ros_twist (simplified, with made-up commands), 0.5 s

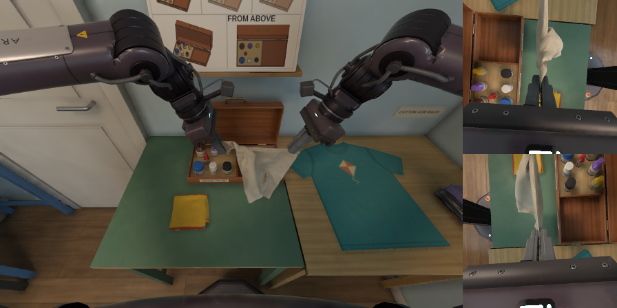R 460 -169 1092, -1 43 -90, 100 3 0, 3. L 455 25 1095, 0 -41 -91, -100 1 0, 2. Base. Head 0 48. Camera 134 -1 1432, 67 0 -75, 0 -100 0

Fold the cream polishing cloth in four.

right_twist: {linear: {x: 0.004, y: -0.006, z: 0.013}, angular: {x: 0.01, y: 0.00, z: -0.04}}
right_gripper: {position: 0.005}
left_twist: {linear: {x: 0.010, y: -0.003, z: 0.018}, angular: {x: 0.01, y: 0.01, z: 0.02}}
left_gripper: {position: 0.000}
cmd_vel: {linear: {x: 0.000, y: 0.000}, angular: {z: 0.000}}
head: {pan: 0.00, tilt: 0.00}
